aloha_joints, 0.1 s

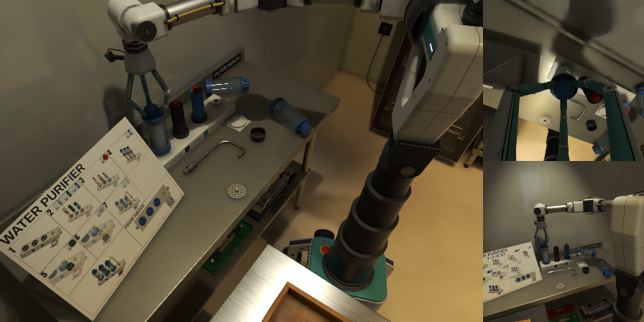R joints 85 12 -87 61 84 -89 166, 715 -47 212, 0 0 -100, -45 -89 0, 33, tips 0 -23 198, 20 12 199, -20 12 199. Torso joints 459. Base. Camera 270 683 884, 15 -65 -74, -97 -23 0
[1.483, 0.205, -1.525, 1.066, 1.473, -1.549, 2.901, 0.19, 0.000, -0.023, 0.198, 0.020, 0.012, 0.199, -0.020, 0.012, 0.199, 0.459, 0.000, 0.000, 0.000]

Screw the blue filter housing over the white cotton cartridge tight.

[1.484, 0.206, -1.525, 1.066, 1.473, -1.549, 2.901, 0.11, 0.000, 0.000, 0.191, -0.010, -0.006, 0.186, 0.010, -0.004, 0.185, 0.459, 0.000, 0.000, 0.000]
